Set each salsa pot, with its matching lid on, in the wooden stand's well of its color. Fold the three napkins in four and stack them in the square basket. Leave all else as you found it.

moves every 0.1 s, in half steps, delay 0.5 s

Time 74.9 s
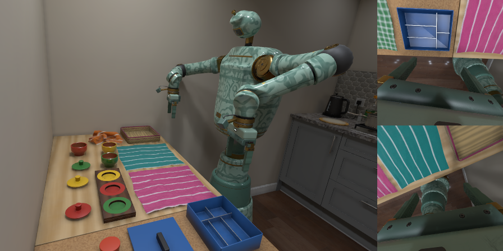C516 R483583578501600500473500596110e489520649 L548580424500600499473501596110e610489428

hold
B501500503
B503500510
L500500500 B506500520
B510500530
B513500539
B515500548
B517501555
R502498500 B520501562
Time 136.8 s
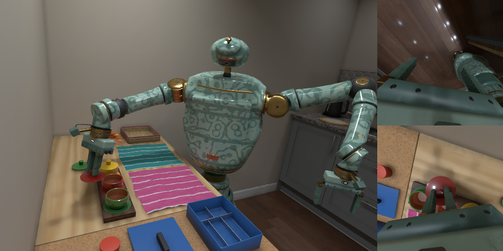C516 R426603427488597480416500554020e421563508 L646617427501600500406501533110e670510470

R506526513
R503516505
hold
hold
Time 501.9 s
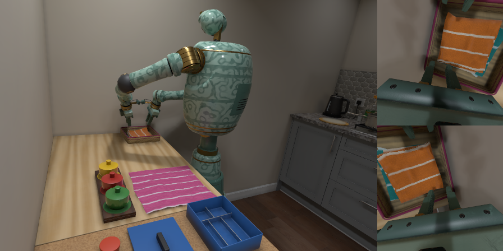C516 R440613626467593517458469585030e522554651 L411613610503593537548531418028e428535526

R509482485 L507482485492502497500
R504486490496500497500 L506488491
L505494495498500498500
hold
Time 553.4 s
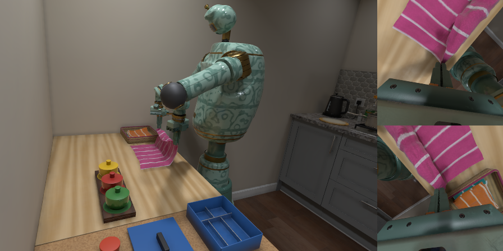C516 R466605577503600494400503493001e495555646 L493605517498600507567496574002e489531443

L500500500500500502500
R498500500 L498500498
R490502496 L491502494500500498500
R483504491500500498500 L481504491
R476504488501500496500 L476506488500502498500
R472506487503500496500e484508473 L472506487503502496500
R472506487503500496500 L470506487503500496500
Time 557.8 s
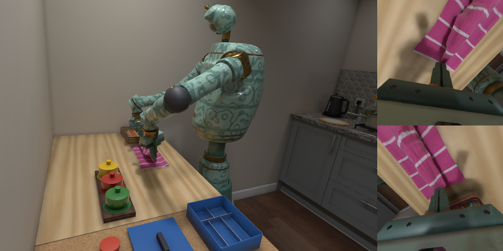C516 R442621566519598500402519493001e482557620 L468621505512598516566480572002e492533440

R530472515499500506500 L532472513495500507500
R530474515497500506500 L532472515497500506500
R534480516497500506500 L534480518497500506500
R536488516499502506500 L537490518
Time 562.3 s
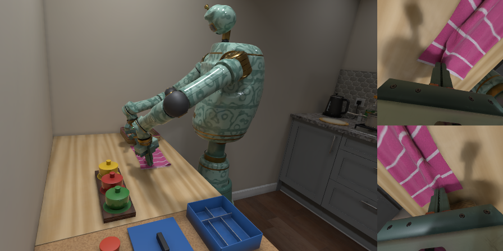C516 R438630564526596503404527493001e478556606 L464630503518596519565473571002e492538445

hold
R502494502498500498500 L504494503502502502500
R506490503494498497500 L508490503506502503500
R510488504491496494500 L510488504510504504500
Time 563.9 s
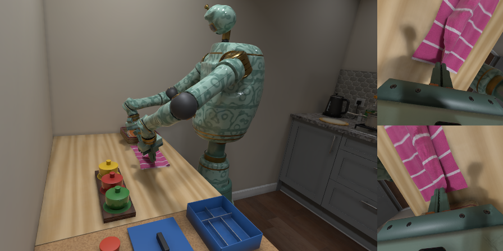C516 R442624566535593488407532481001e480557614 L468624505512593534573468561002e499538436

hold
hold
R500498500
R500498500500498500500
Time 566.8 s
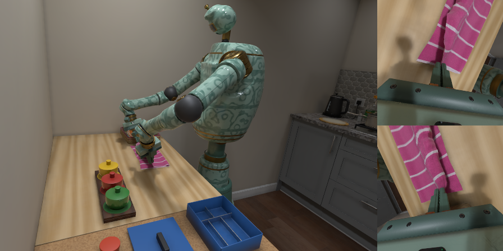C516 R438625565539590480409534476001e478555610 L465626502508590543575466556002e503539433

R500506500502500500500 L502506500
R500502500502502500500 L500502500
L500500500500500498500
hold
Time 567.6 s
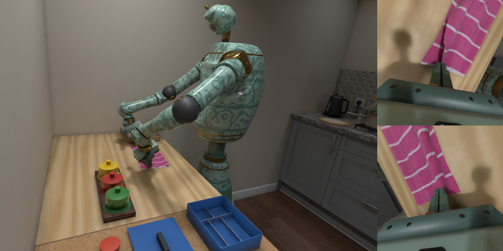C516 R437630564540590484409536478001e476553603 L463630501511590541573464558002e501541437

R492498497500498500506 L493498495498500500506
R492500497 L493498493
R490500498500500500506 L493500493500500500506
R490498498 L493500495
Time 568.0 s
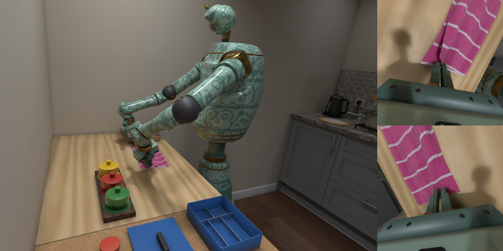C516 R436630565540590484409536478011e475553602 L463630501511590541573464558011e501541437

R492498499 L495500495500500500503
R494500499 L495498495
R496500497
hold
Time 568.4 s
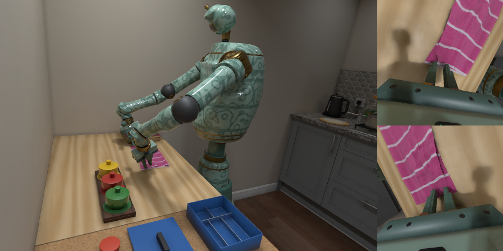C516 R435630564540590484409536478023e474551599 L462630499511591541573465558023e500541437

R500498500500500500503 L500500500
hold
hold
hold
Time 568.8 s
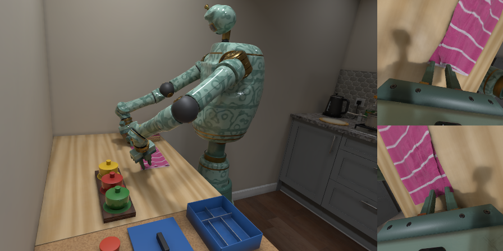C516 R433630564540590484409536478023e472548595 L460630498511591541573465558026e500541437

hold
R498494500502500502500 L498494498
R494488499501498504503 L496486497498502502503
R492482497501498504500 L495480495496502501500
R492478497501498506500 L493478495493502503500
R494476497500498510500 L494476497491504505500
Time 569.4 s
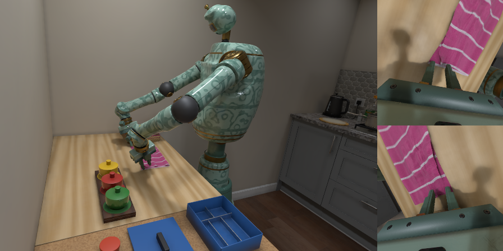C516 R433630564540590484409536478026e472547594 L460630498511591541573465558026e500541437

R498476500502498512503 L498476500491504505503
R500476500502498512500 L500474502489502506500
R502476498500498512500 L502476500489502506500
R504476499500498512500 L502476500489502506500
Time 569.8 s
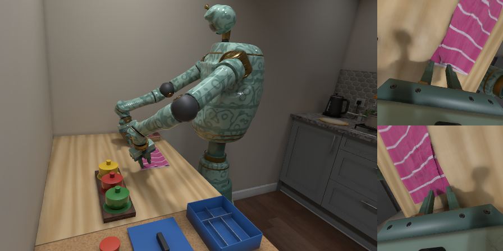C516 R432628563538591485409534477029e472548597 L459627498511591539574466558029e500539436

R504478501500498510500 L502478502491502507500
R502484500501498508500 L502484502493502505500
R502490500 L502490502495502503500
R502494498500500502500 L500494500
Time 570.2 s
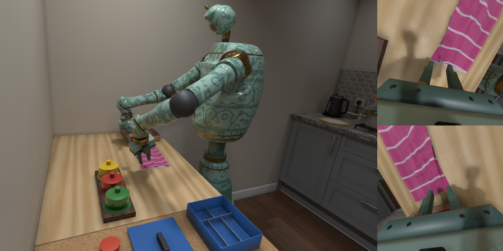C516 R431623563531594487407527476032e475552605 L458623497509594534576472558032e498535435

hold
hold
hold
R508498499500504502503 L497498504500506500503
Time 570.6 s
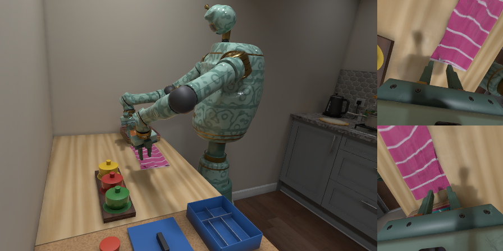C516 R431618563522597488405519475032e477554612 L459618498504597526578481559032e497532434

R516496499499508504500 L495496507500514502500
R526494502499512504500 L492494511499522506500
R534494502499514506500 L490492512499528508500
R536494500499516506500 L488492512499532508500
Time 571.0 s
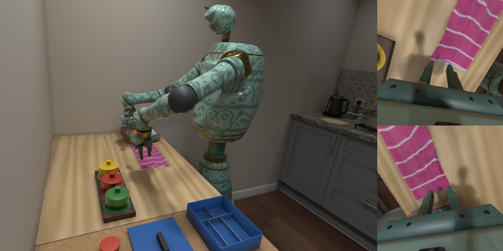C516 R431617563521597488405518475032e477554613 L458617498503597525579482559032e497531434

R535492500499516506500 L488494512499530508500
R535492500499516506500 L486494512501530508503
R536494500499516506503 L488492514501530506500
R536494500499516506500 L488492514499530506500
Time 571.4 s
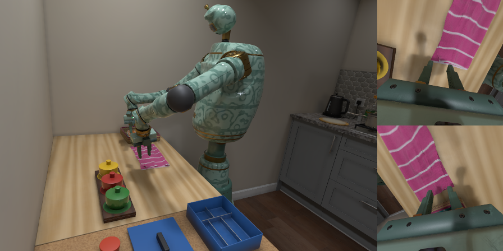C516 R436616563517597486403515482035e480556617 L457616499504597524586485548035e495531435

R535494500499516506500 L488492512499530508500e483492515
R535494500499516506500 L488492512499532508500
R536492500499516506500 L488494512499530508500
R536492500499516508500 L488494514501530508500
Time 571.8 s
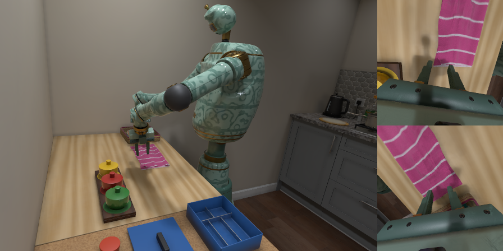C516 R443615562510598484401509494035e485559624 L454615502504597523596490527038e493531438

R536494500499516506503 L488494514501530508503
R534498493499522504500 L487496518499532506500
R531502487500528502503 L488500526499534504504
R529504483500532500500e523520486 L487502530500536502500
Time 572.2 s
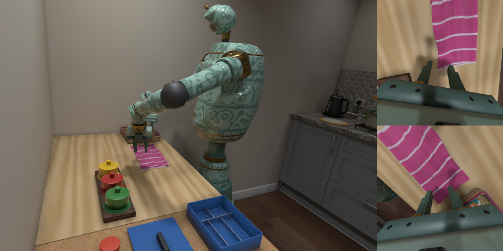C516 R451614562503598482400504506038e491561630 L451614505504598521600495504038e490530441

R528504478500536500500 L489504533500536500500
R528504476500538500500 L488504535500536500500
R530506479502536498503 L488504535502536500503
R530504479502536498500 L488506535502536500500
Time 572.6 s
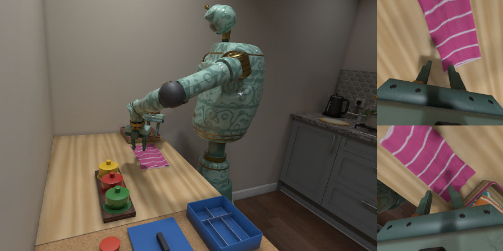C516 R459613561496598482402500522043e497563634 L448613509504598520598500480042e487530445

R528506478500536500500 L489506533500536500500
R522510479500536500500 L490510533500536502500
R516514478502536498500 L495514532500536502500
R512520478502536498500 L497520530500536500500
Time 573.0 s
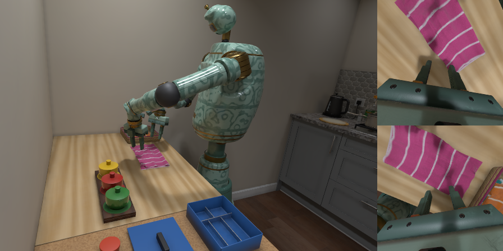C516 R465614557492598484412500547046e501568630 L445614516510598518588500453045e483532454

R508522477502534498500 L497522528500534500500
R506522479500532498500 L498522526500532502500
R505520481500530498500 L498518524500530502500
R505514485500522498500 L499514518500522502500
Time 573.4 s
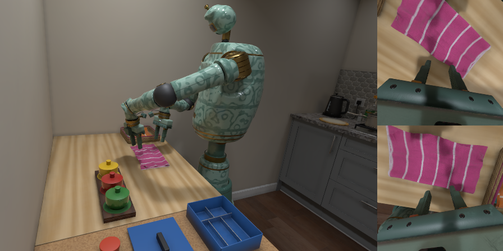C516 R469615553489598487425500567046e506572625 L443615522514598515575500433045e480535464

R504508490500514498500 L500510512500514500500
R501504496500508500500
hold
hold
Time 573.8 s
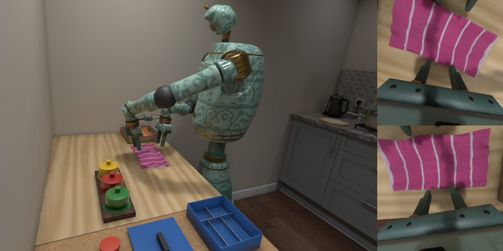C516 R471621547488599492448500585046e510575617 L442621529518598510552499415045e480538476

hold
hold
R502504500502500498500 L502504500
R502510500502502498504 L502510498502502502500
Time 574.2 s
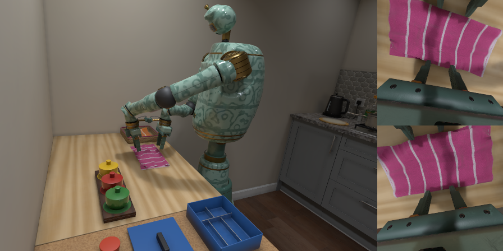C516 R472623546488599494457500590046e512576613 L442622531519598508544499410045e480540482

R502516498500502498500 L502516498
R504520499501504496505 L504520499
R502522500 L504522499
R502522500500504498500 L502520498
R502520498503504496500 L504518499
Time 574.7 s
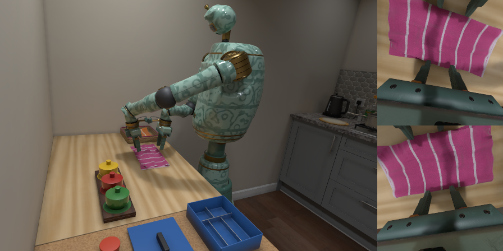C516 R472623545488599494457500590046e512576613 L442623531519598509544499410045e480540482

R504518499503504496503 L504518499500502500500
R502514498 L502514498
R502508500 L502508500
R502504500
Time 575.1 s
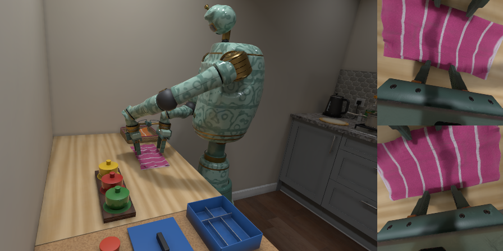C516 R472628545490599495459500591053e512576612 L443628531518598509543500410045e482542483

hold
hold
hold
R500502502498502498500 L500500500
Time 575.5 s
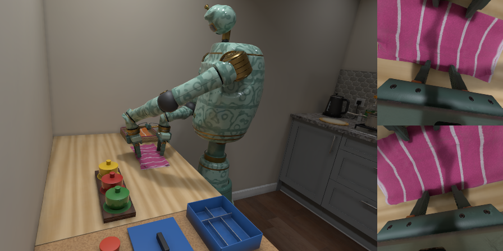C516 R473631545492600497461500592056e512576610 L443631530518598509542500409045e483544485

L500502500
R502502500500500500500
R502502500 L502502500
hold
L500502500
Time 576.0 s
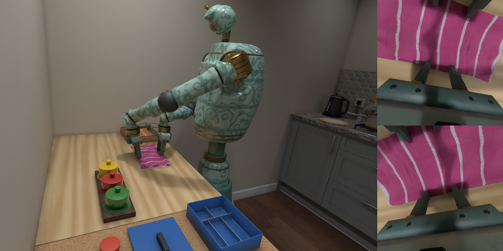C516 R473631545492600497461500592055e512576610 L443631530518598509543500410045e483544485

R502500502 L500502500
hold
R500502502 L502502500
R500502500
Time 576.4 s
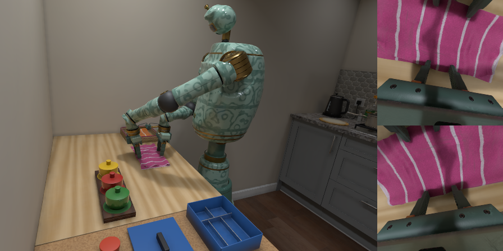C516 R473631545492600497462500592055e512576610 L443632530518598509543500410045e483545485

L500502500
hold
hold
hold
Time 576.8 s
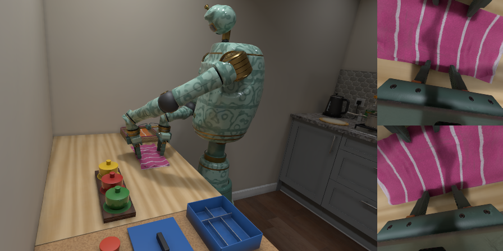C516 R473631545492600497462500592056e512576610 L444632530518598509543500410045e483545485

R504502503 L504502501
R506502503 L506500503
R505502505 L508500503
R506500503 L508500503
R508500503 L508500503
R508504503 L508500503
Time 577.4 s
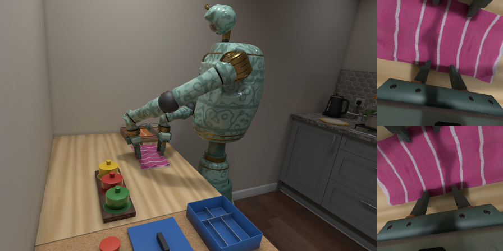C516 R473631545492600497462500592056e512576610 L444632530518598509543500410045e483545486

R508506503 L508500503
R506506503 L508500503
R504504501
hold
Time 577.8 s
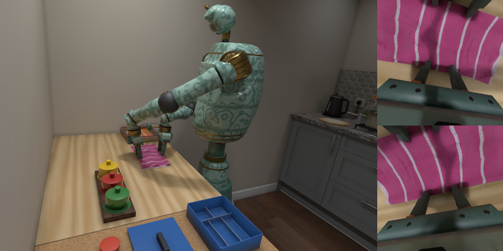C516 R474632546492600497462500592056e513576611 L445632531518598509543500410045e483545485

R502502500
L500502500
hold
hold
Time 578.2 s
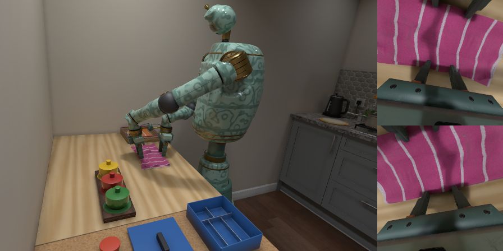C516 R475633546492600496462500592056e514577612 L446632532518598509543500410045e483545484

R498502500
R498504500 L502504500
R500506500
L502506500
hold
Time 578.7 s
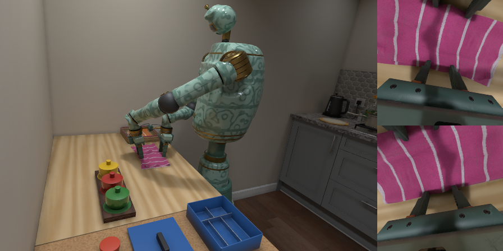C516 R476633546492600497462500592056e514577612 L446632532518598509543500410045e484545484

hold
hold
hold
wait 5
L502506500500500498500
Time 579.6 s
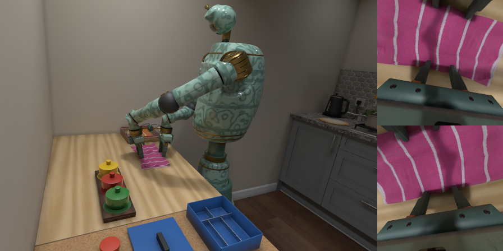C516 R475633546492600496462501592055e514577612 L446633532518598508543500410045e484545484

R500508500500500498490
R500506500500500498490
hold
R502506502500500500500
R502506502500500500493
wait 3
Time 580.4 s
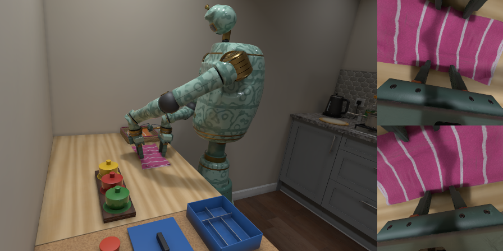C516 R475633546493600496462501592046e514577612 L446633532519598508542500409045e484545485

R500508500500500500492
hold
R502506502
hold
R500506502502500498492
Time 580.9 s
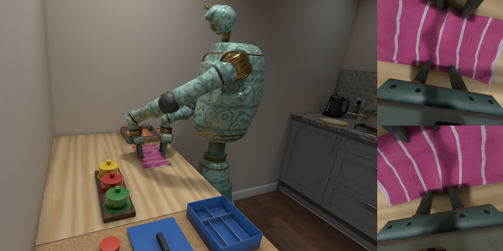C516 R475633546492600496462501592039e514577612 L446633532519598508543500409045e484545484

hold
R500506502500500500500
hold
R500506502500500500491
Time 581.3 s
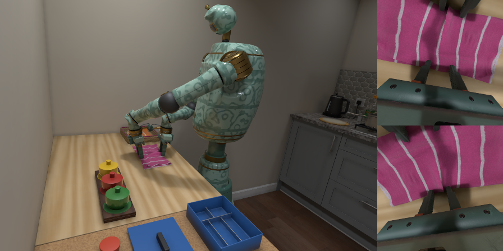C516 R475633546492600495462501592031e514577612 L446633532519598508542500409045e484545485

hold
hold
R502508502
R502508502502500500494
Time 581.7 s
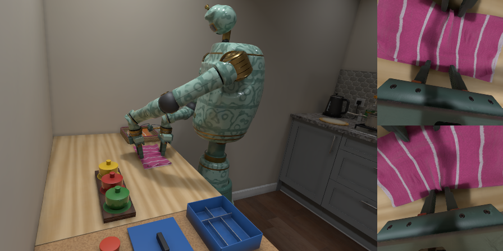C516 R475633546493600496462501592023e514577612 L446633532519598508543500409045e484545484

R500506502
hold
hold
R500506502500500500495
hold
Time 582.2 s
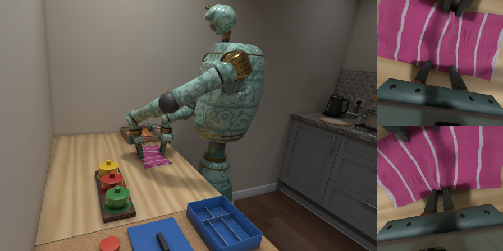C516 R475633546492600495462502592014e514577612 L446632532519598508542500409045e484545484

hold
hold
hold
R500508502
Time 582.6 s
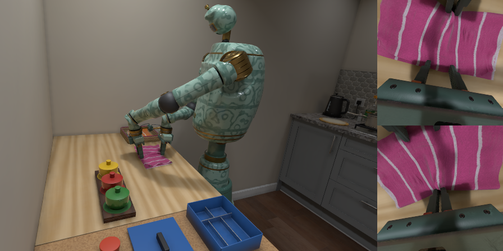C516 R475633546492600496462501592002e514577612 L446633532519598508542500409045e484545484

hold
R502506502
L502508500
hold
L502506500
R500506502502500498500
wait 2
R500496500
R500490502
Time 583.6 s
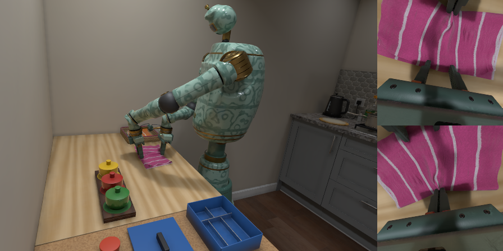C516 R475633546492600495462501592002e514577612 L446633532519598508542500409045e484545485

R498484500
R498484500
R498490500502500502500
R500496500
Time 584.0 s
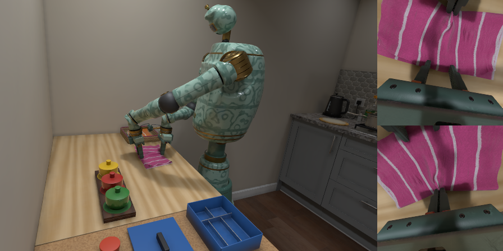C516 R475633546493600496462501592002e514577612 L446633532519598508543500409045e484545485

R500500500500500500500
R500500500
hold
hold
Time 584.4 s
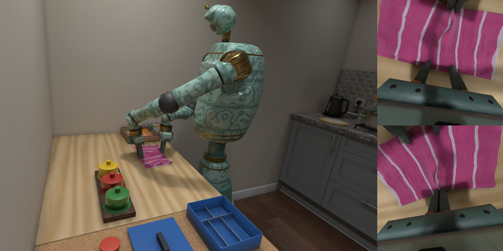C516 R475630546492600496462501592002e514577612 L446633532519598508542500409045e484545484

L502506500500500500496
hold
hold
hold
L502506498500500500496
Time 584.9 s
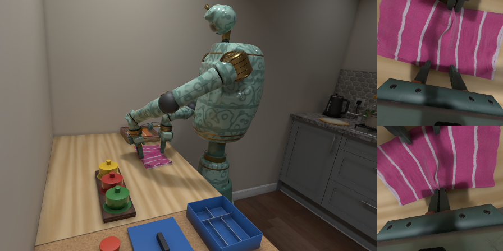C516 R475630546492600497462500592002e514577612 L446633532519598508542500409045e484545484

hold
L502508498500500500496
hold
L502506498500500500495
hold
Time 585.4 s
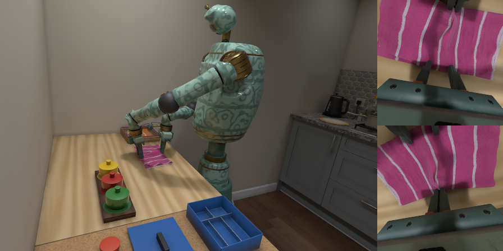C516 R475630546492600497462500592002e514577612 L446633532519598508542500409041e484545484

hold
hold
hold
hold
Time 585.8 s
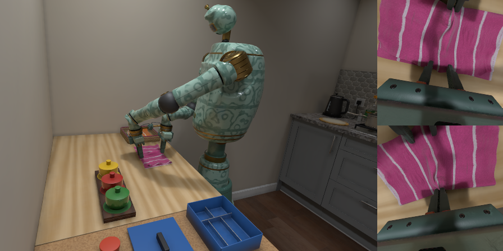C516 R475630546492600496462500592002e514577612 L446633532518598508542500409034e484545484

L502506500500500498494
hold
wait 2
L502506498500498500494
hold
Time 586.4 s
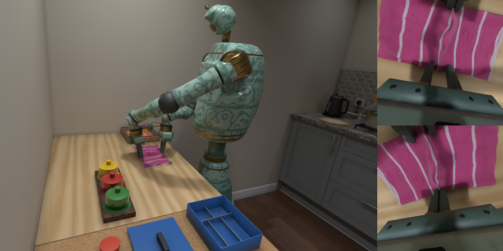C516 R475630546492600496462500592002e514577612 L446633532518598508542500409027e484545484

hold
hold
L502506498500500500493
hold
hold
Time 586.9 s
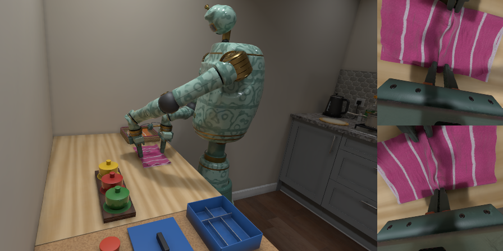C516 R475630546492600496462500592002e514577612 L446632532519598508543500410018e484545484

hold
L502508498498500500496
hold
L502506498
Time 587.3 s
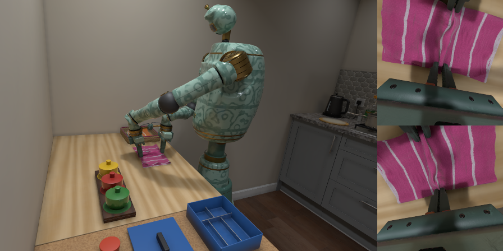C516 R475630546492600496462500592002e514577612 L446633532518598509543500410011e484545484

hold
L502506498500500500495
hold
hold
hold
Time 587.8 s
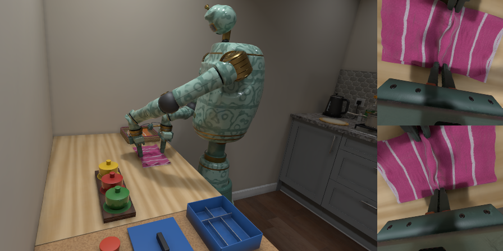C516 R475630546492600496462500592002e514577612 L446633532518598508543499410010e484545484

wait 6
R500496500 L502500498500500498500
R500492500500498502500 L502492498
R500486500 L500482500
R500484500500498502500 L498472500
R500478500499498504500 L500470500500498498500
